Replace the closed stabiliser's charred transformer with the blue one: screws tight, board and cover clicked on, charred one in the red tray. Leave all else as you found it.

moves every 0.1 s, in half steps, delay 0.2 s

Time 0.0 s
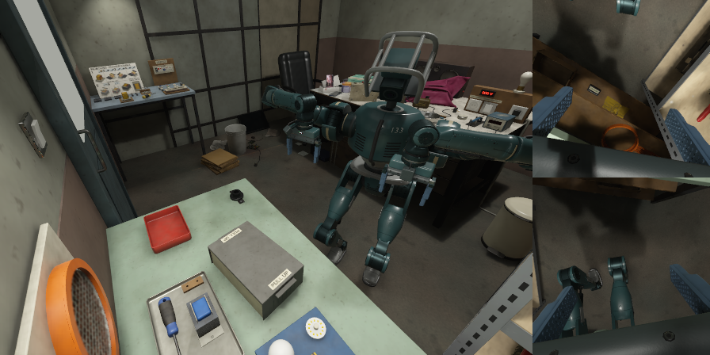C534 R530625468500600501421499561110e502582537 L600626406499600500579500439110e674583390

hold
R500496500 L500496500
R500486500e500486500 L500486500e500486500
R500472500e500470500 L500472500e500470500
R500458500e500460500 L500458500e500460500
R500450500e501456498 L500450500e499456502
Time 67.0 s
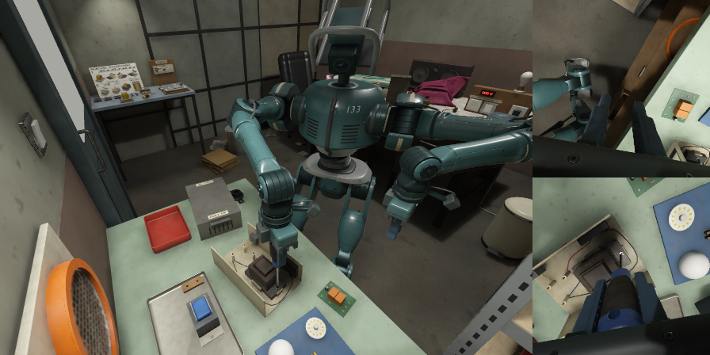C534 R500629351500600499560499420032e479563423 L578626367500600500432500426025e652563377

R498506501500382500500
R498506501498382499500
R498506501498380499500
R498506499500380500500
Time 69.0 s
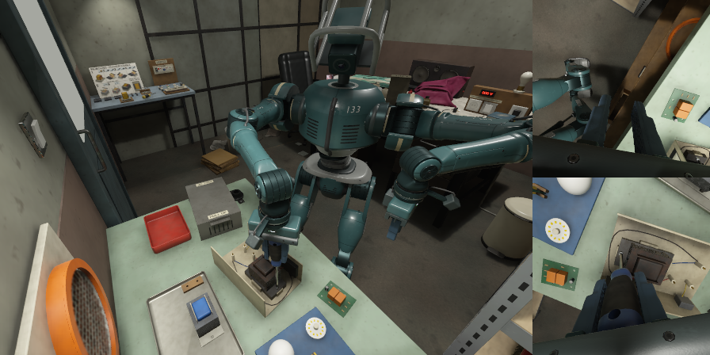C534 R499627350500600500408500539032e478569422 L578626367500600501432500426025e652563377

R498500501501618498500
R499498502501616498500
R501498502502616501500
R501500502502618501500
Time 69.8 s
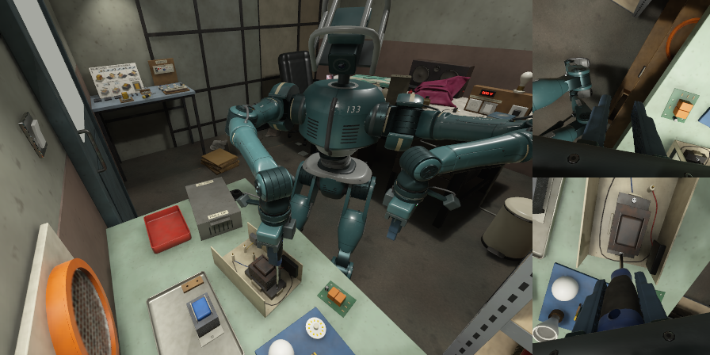C534 R499627351500600500553500585032e477567423 L578626367500600500432500426025e652563377

R502498501502616501500
R502500501502618501500
R502500501500616500500
R502498499501618498500
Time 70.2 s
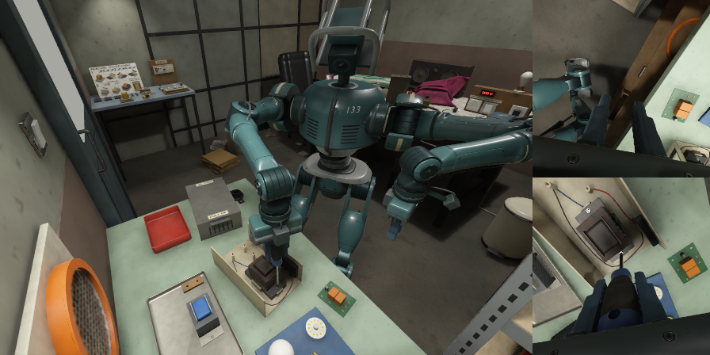C534 R499628351500600500599500513032e478565423 L578626367500600501432500426025e652563377

R502498499502618499500
R502500499502616501500
R502500499502618501500
R501500498500618500500
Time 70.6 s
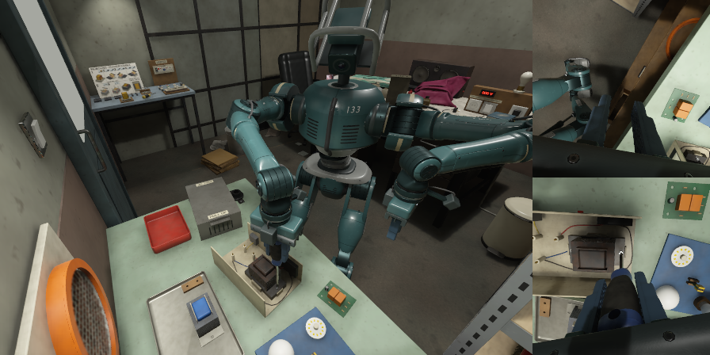C534 R500628351500600500574500432032e479563423 L578626367500600500432500426025e652563377

R501500498500616500500
R501500498501618498500
R501498498502610499500
R499498498502568501500
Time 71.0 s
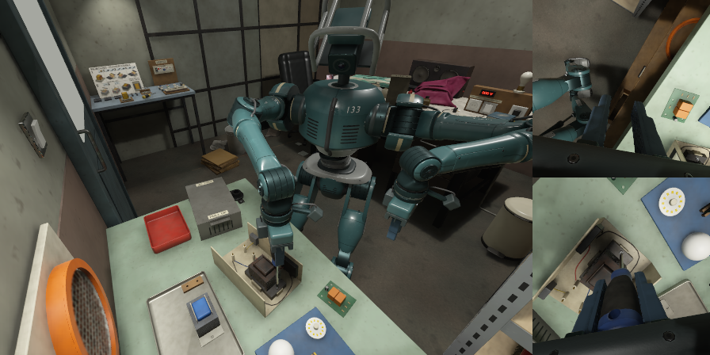C534 R500628351500600499495499400032e481562423 L578626367500600500432500426025e652563377

R498500499500524500500
R500500500500504500500
hold
hold
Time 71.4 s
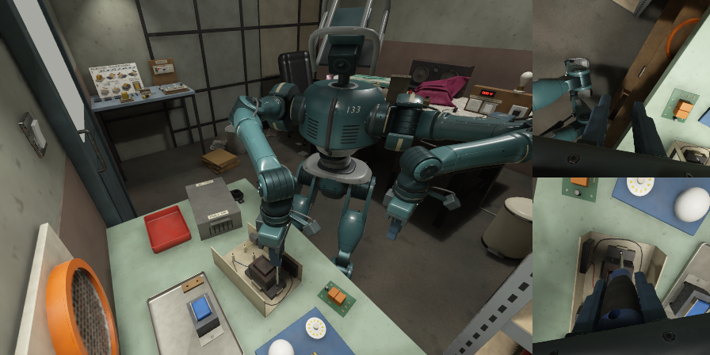C534 R500627350500600500465500406032e482561422 L578626367500600500432500426025e652563377

R500508500
R500516500500492500500
R499512502500452500500
R499506502498408499500e493502502
